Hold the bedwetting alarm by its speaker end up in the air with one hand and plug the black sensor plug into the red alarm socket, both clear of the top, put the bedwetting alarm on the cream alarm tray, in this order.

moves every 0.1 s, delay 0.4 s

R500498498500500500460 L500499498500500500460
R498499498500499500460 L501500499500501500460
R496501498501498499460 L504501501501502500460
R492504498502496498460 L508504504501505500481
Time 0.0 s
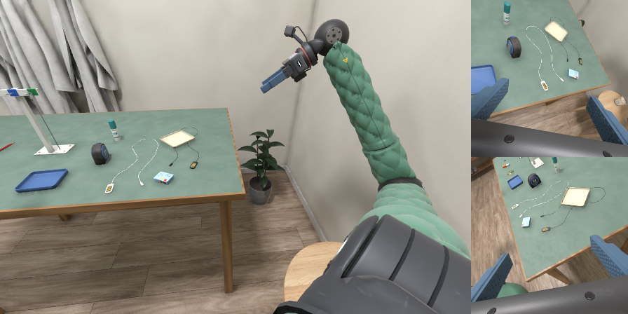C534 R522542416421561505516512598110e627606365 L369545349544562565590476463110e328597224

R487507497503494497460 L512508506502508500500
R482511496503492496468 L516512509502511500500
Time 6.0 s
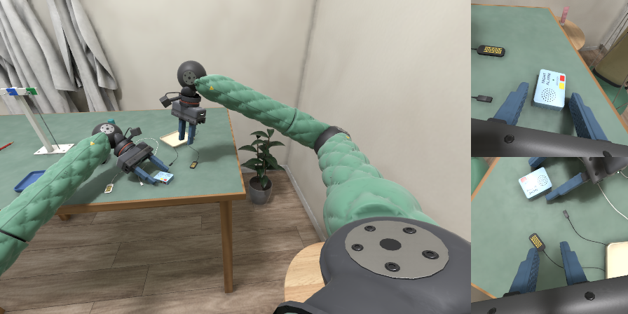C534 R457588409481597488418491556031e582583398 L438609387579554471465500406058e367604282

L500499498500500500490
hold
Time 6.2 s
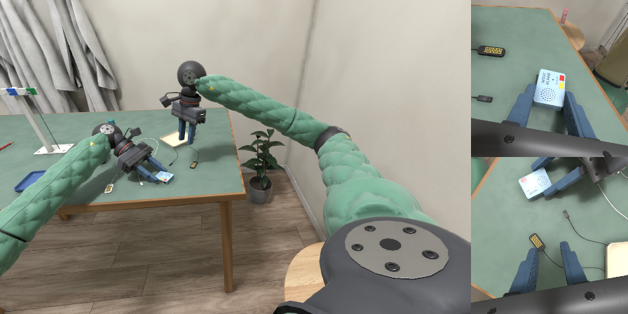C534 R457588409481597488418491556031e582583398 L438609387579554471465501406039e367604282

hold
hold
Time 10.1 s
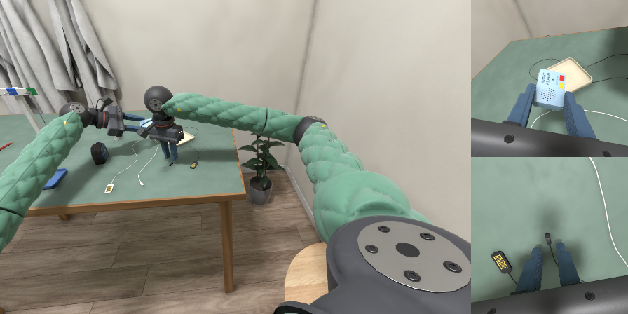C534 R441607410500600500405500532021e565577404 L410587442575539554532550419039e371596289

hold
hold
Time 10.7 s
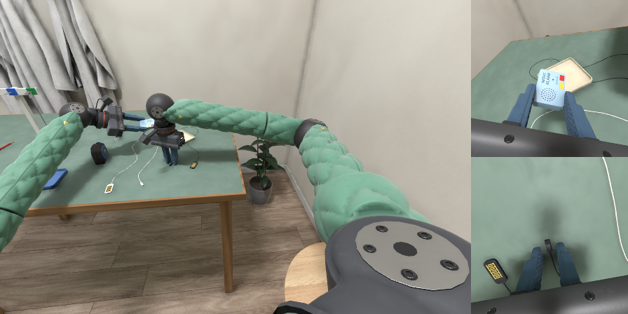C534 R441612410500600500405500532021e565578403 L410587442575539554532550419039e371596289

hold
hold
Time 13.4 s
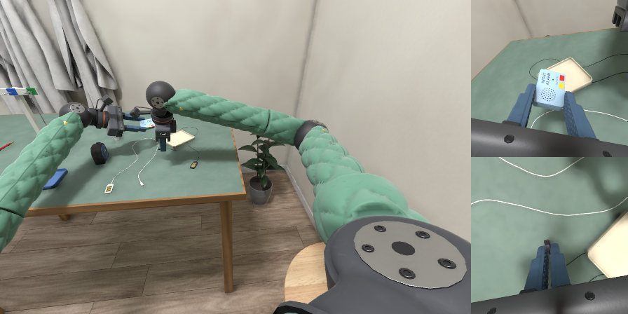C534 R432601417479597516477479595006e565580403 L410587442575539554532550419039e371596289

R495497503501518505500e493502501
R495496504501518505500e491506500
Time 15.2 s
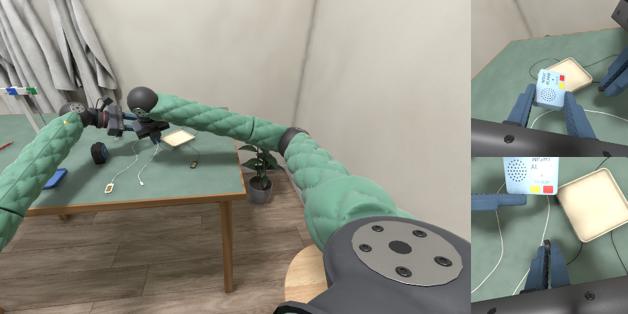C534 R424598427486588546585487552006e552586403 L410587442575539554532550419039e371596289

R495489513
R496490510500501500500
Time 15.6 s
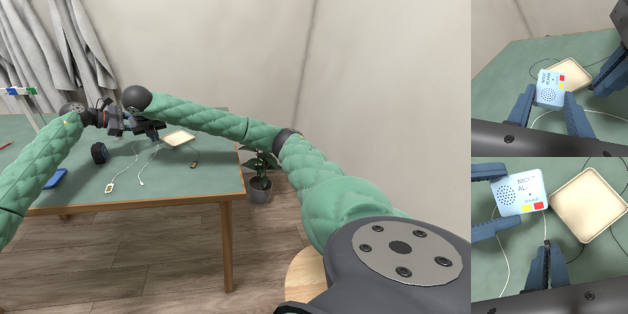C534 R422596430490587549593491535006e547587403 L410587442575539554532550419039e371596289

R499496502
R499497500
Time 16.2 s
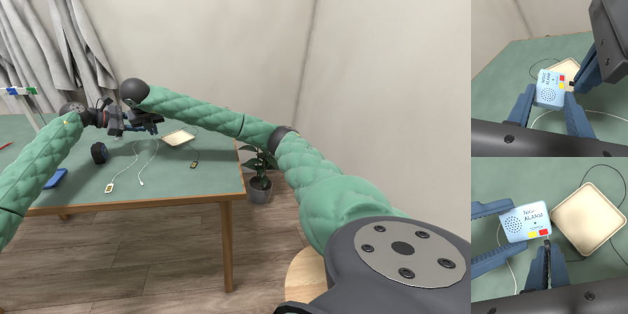C534 R420593436491587549594491532006e544585404 L410587442575539554532550419039e371596289

R499497501
R499496502501499500500
R499496503501499500500
R499496503
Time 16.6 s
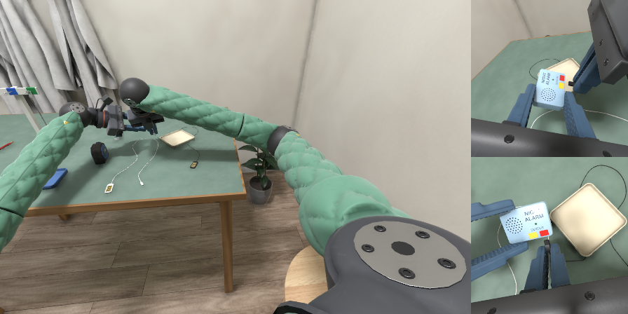C534 R420593436491587549594491532006e544585404 L410587442575539554532550419039e371596289

R498496503
R498495503
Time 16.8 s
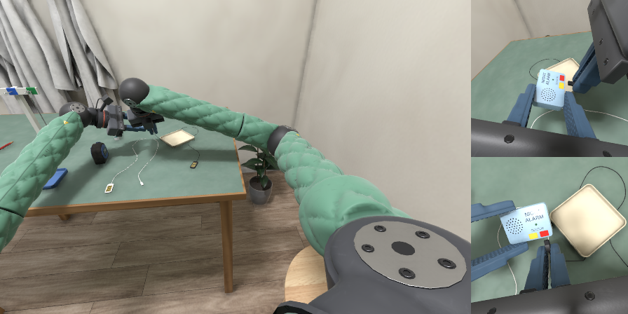C534 R420593436491586550594491532006e544585404 L410587442575539554532550419039e371596289

R498495503
R498495504
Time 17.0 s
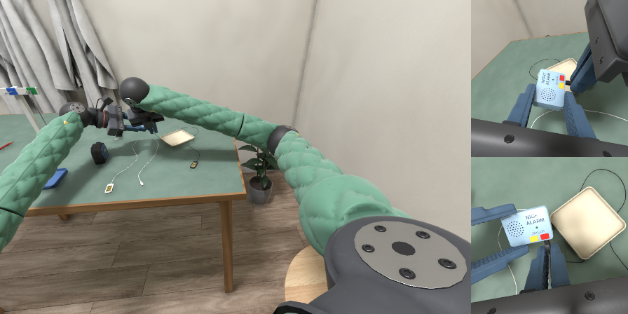C534 R419592437491586550594491533006e544584404 L410587442575539554532550419039e371596289

R498495504
R498495504
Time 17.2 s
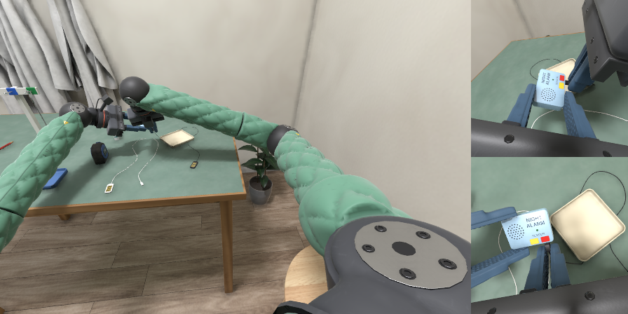C534 R419592438491586550594491533006e543584404 L410587443574539554533550420039e371596289

hold
R499496502
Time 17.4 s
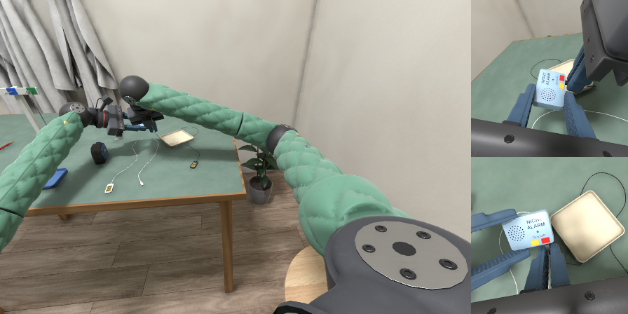C534 R419592439491586550594491533006e543584404 L410587443574539555533550420039e371596289

hold
hold
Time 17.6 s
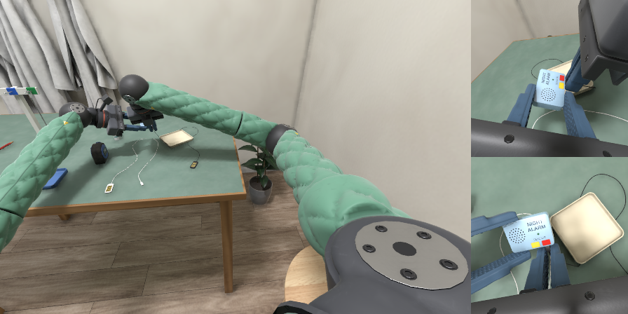C534 R418591439491586550594491533006e542583404 L410587443574539555534550420039e371596289

R500497500
R501499497
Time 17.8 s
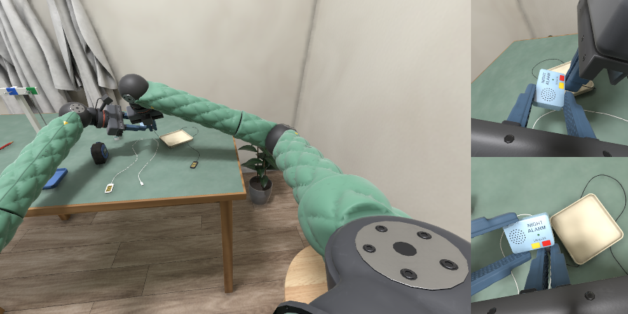C534 R418591440491586550594491533006e542583404 L409586443574538556534550420039e371596289

R502500496
R502501495
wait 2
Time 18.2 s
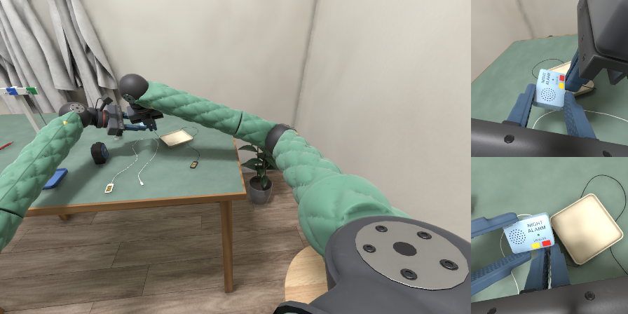C534 R418591440491586550594491533006e542583404 L409587443574538556534550420039e371596289

hold
R500499497500500500510
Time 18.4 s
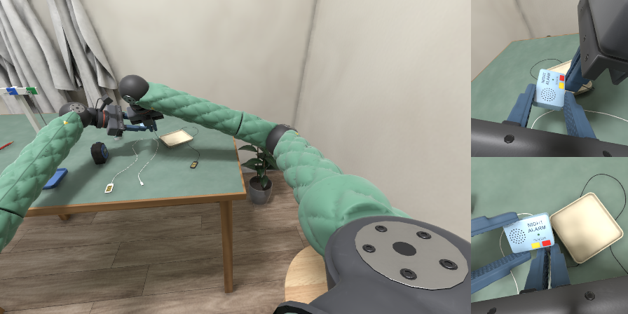C534 R419591439491586550594491533006e543584404 L410587442574539554533550420039e371596289

R500498497500500500509
hold
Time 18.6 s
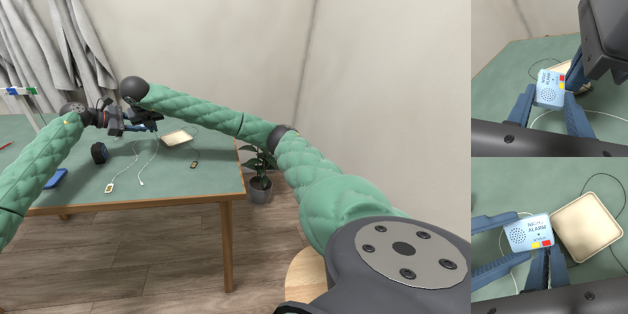C534 R419592439491586551594491533006e543584404 L410587442575539553532549419039e371596290

L500497499
hold
hold
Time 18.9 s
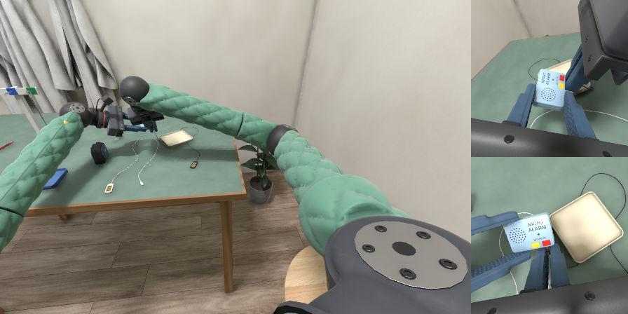C534 R419592439491586551594491533006e543584404 L410587442575540553532549419039e371596290

hold
hold
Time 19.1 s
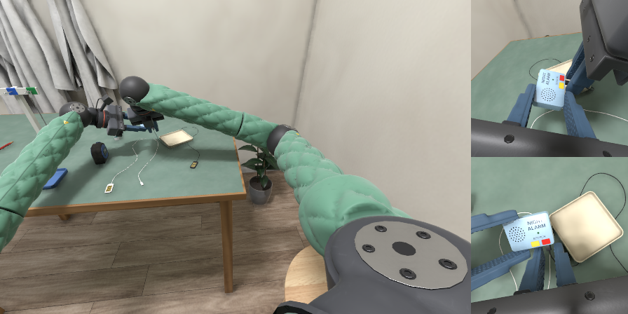C534 R419592438491586551594491533015e543584404 L410587442575539554532550419039e371596289

R500495497
R501491494
R503484491
R505480489501500500500e502485503
R512477490502500501500e512478504 L502498499499499500500
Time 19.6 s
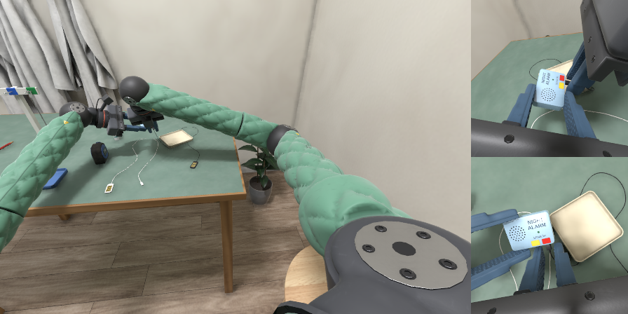C534 R419591438491586551594491533015e543584404 L410587442575539554532550419039e371596289

R521476493504500502500e520485502 L504499500498498499500
R534478499506499503500e533494499 L508501503496497498500
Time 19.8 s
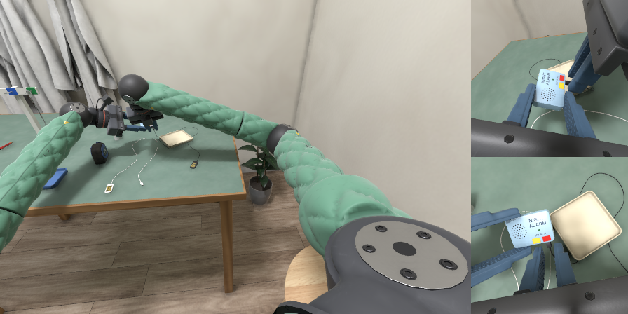C535 R420589436491586551594491533015e543583404 L410587442575539554532550419039e371596289

R542481504507498504500e546495497 L511502505493495498500
R548481507509498505500 L516503508490493497500
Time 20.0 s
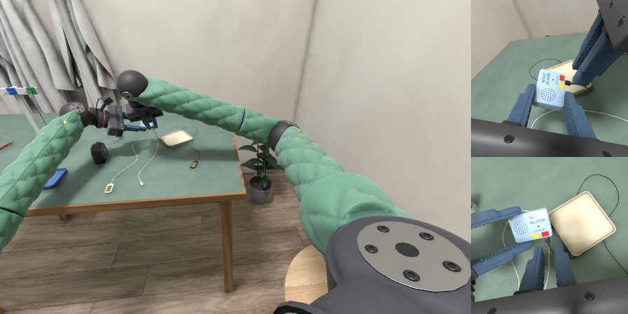C535 R421586435490585552594491533015e544581405 L410587442575539554532549419039e371596289

R552480508510498505500 L520505509487492495500
R552480507510498505500 L522507510485491494500
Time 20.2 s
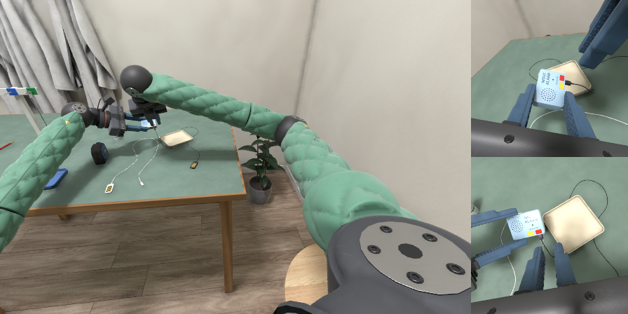C534 R428580434488582556594492533015e554576405 L412588443574540554535546419039e372596290

R552481508509498505500 L522507511485490495500
R549482507509498504500 L522506510486491495500
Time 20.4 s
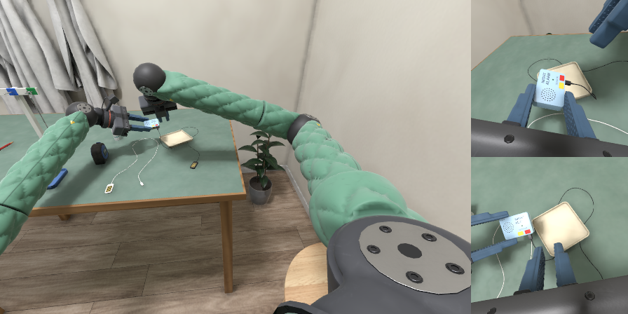C534 R435577435485579559594493534015e559575405 L414588445572542555538542418039e372595291

R547482507509498504500 L520507509486492495500
R543483506508498505500 L517509508488493496500
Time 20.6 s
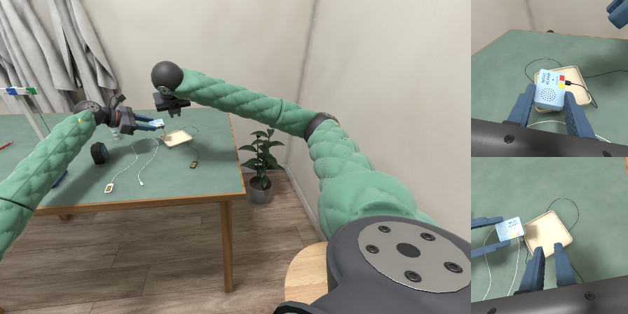C535 R449572438480573566594494535015e579572401 L419591448570546555547528416039e375592294

R539485505507499504500 L515510506490494497500
R530488504506499503500 L511510504493495497500
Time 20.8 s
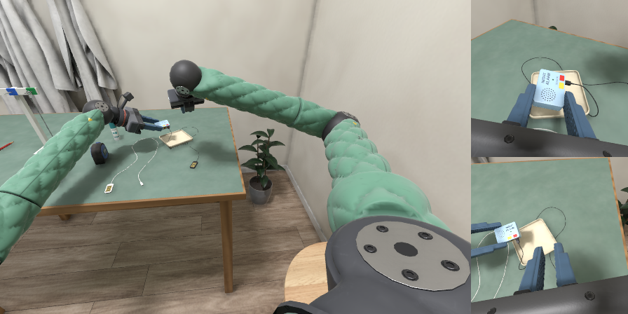C534 R457570439478569569593495535015e586571399 L423592450569548554552520417039e376591295

R518492502504499502500 L507508502496497498500
R508495500 L502507500
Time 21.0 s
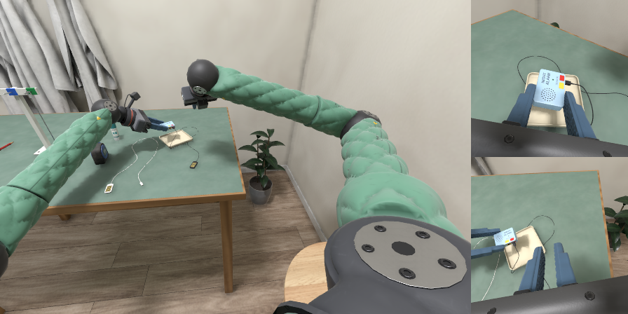C534 R467566441475563573593495537015e598568395 L427594452568551553557510418039e378589298

L500504499
L499502498
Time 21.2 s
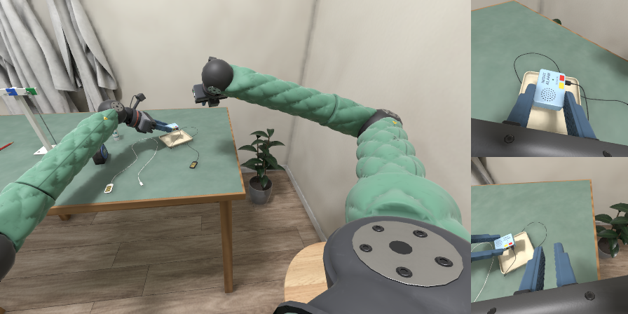C534 R475563442472559576593496537015e608565389 L430597453566553552560503420039e380588300

L500499498
hold
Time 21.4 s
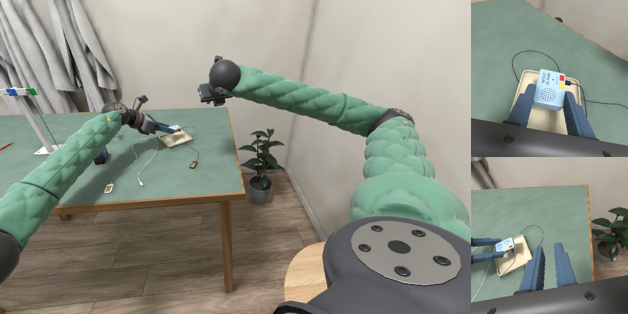C534 R478562443471557577593496538015e614563386 L431599454566554552562500421039e382589300

R501498498
L500498499
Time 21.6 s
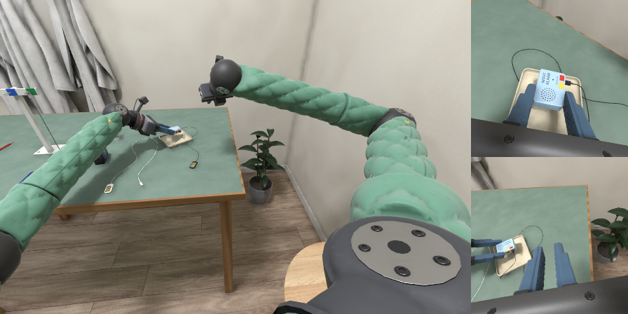C534 R478562443471557577593496538015e615563386 L431600454566554552562500421039e382590300

hold
hold
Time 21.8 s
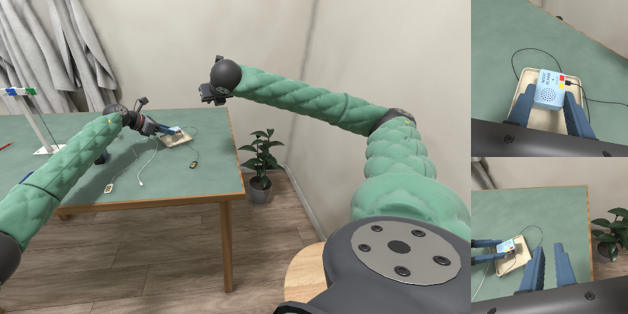C534 R478562443471557577593496538015e615563386 L431600454566554552562500421039e382590300

L500500498
L500503497
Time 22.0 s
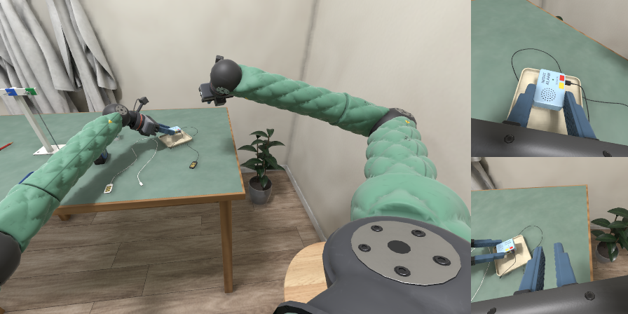C534 R478562442471557577593496538015e615563386 L431600454566554552562500421039e382590300

R499498499 L500508497
R499498499 L500511498
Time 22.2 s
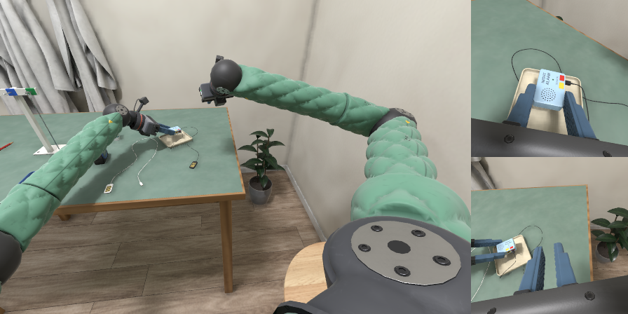C534 R478563442471557577593496538015e615563386 L431600454566554552562500421039e382590300

L501512498499500500500
L501510498
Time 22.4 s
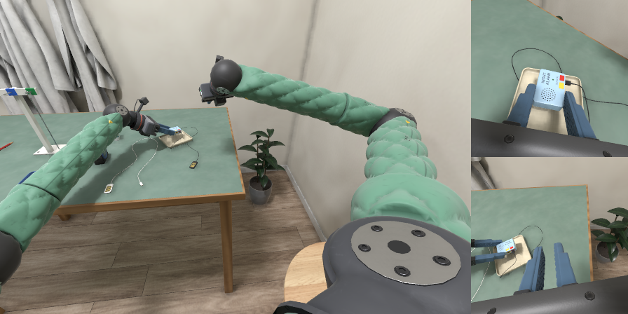C534 R478563442471557577593496538015e615563386 L431601454566554552562500421039e382590300

L500506498
L500502498
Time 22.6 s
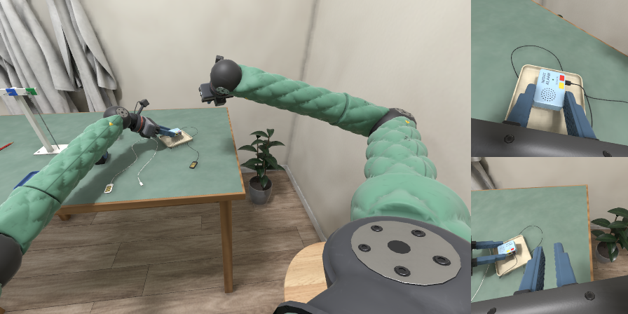C534 R478563443471557577593496538015e615563386 L431603454566554552562500421039e382591300

L500499498
hold
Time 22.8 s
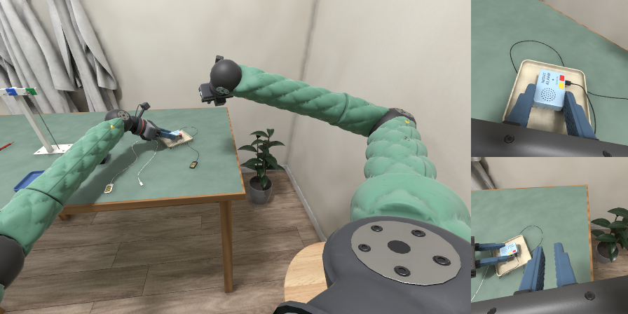C534 R478563443471557577593496538015e615563386 L431607454566554552562500421039e383593300

hold
L500499499500500500515
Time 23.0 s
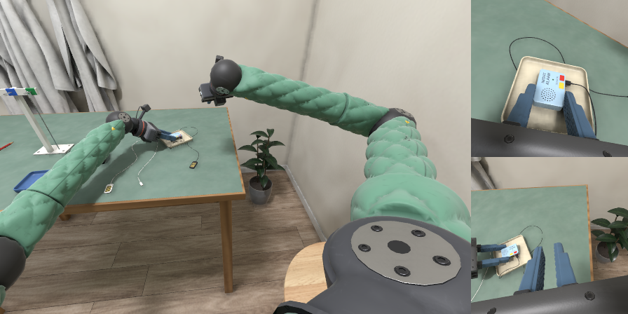C534 R478563443471557577593496538015e615563386 L431608454566554552562500421039e383593300

hold
hold
L500498498
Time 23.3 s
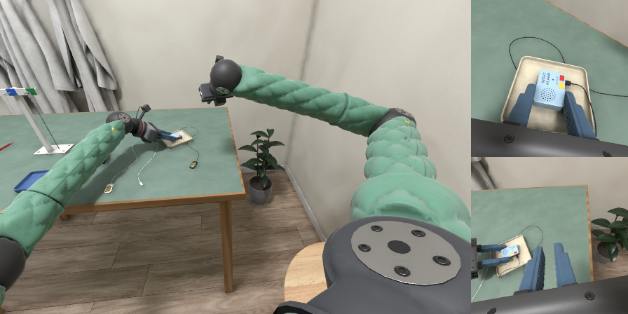C534 R478563443471557577593496538015e615563386 L431608454566554552562500421039e383593300

L500497498
hold
L499496498
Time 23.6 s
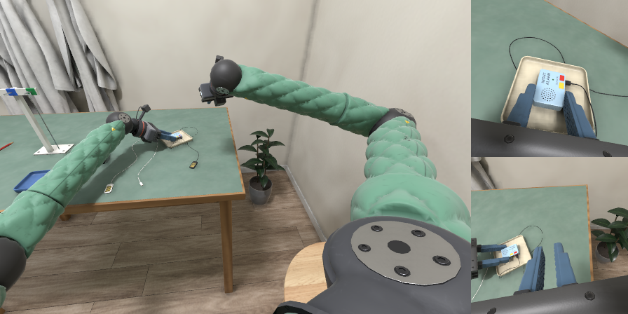C534 R478563443471557577593496538015e615563386 L431608454566554552562500421042e383593300

L499493497
L497488496
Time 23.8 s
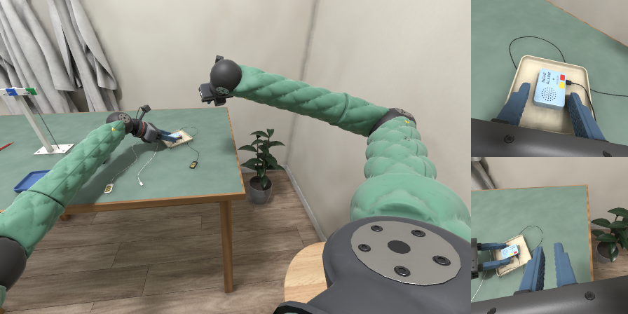C534 R478563443471557577593496538015e615563386 L431608454566554552562500421054e383593300

L495482494
L491474492
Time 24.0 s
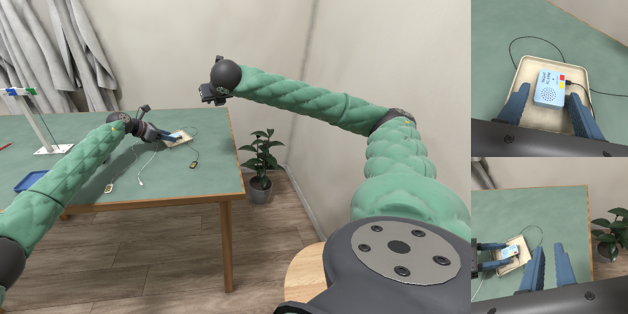C534 R478563443471557577593496538015e615563386 L431608454566554552562500421054e383593300

L488466489
L485461486
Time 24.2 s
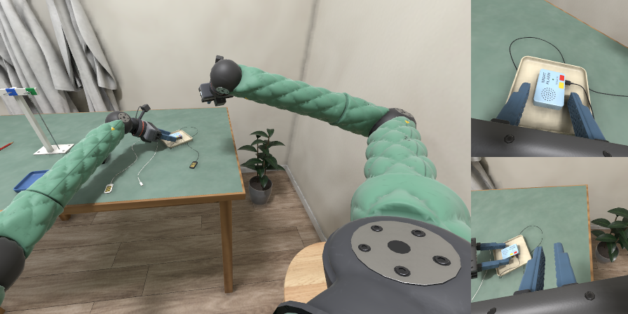C534 R478563443471557577593496538015e615563386 L431606453566554552562500421054e382592299

L483459485
L483460485
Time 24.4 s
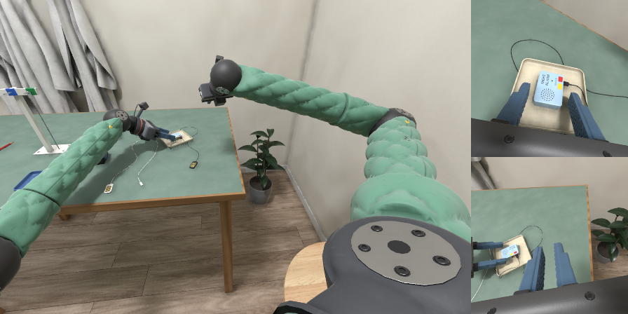C534 R478563443471557577593496538015e615563386 L429603452566554552562500421054e380591298

L484466486
L488473489
